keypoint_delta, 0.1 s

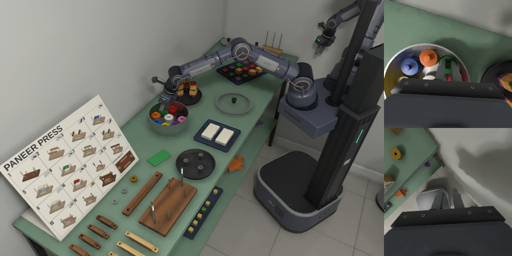R 808 971 1830, -8 98 19, 91 0 41, 22. L -141 1009 1302, -34 93 11, 33 1 94, 13. Base. Camera 1067, 1 66 75, 100 -1 0

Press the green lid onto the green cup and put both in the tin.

R500500500 L500500500507501515496501486 B500500500
